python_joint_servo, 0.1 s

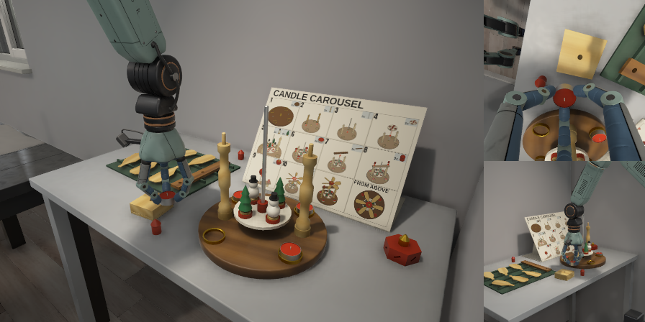R joints -5 33 112 0 28 16, 440 44 68, 0 1 -100, 98 -19 0, 32, tips 0 -24 146, 21 12 146, -21 12 146. Torso joints 279. Base. Camera 46 -404 399, 77 50 -40, 55 -84 1
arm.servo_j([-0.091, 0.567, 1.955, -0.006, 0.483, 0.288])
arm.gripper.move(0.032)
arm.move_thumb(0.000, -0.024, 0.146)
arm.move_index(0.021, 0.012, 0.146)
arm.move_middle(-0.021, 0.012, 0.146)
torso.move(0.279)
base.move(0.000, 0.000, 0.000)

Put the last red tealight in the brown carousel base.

arm.servo_j([0.032, 0.539, 1.984, 0.012, 0.486, 0.203])
arm.gripper.move(0.018)
arm.move_thumb(0.000, -0.016, 0.144)
arm.move_index(0.011, 0.006, 0.142)
arm.move_middle(-0.011, 0.006, 0.142)
